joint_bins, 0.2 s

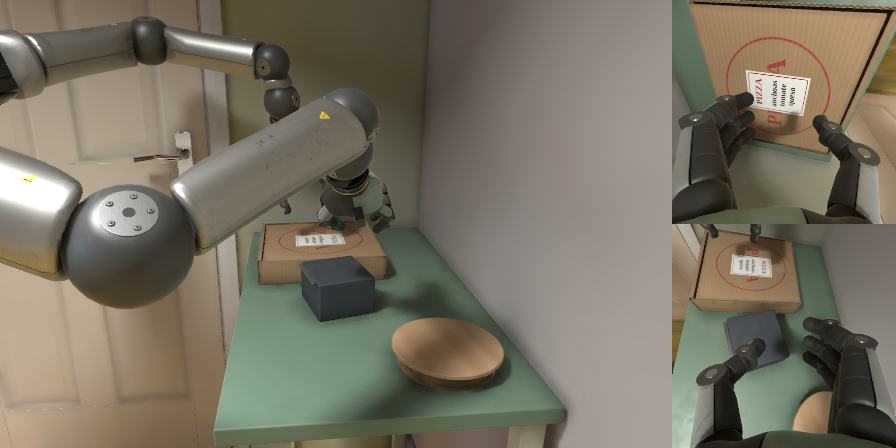R joints 65 18 -50 74 -65 -10 128, 689 66 188, 29 71 -64, 96 -16 25, 43, tips 0 -31 145, 23 30 146, 0 30 147, -23 30 147. L joints 107 45 -115 83 -71 4 121, 647 346 147, 20 4 -98, -97 14 -20, 68, tips 0 44 145, 23 -42 146, 0 -42 147, -23 -42 146. Torso joints 715. Base. Camera 462 -718 440, 22 93 -30, 97 -23 0

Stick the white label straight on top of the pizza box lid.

128 128 128 127 128 128 128 88 128 128 128 128 128 128 128 128 128 128 128 128 137 145 134 162 124 112 143 137 128 128 128 128 128 128 128 128 128 128 128 128 128 128 128 128
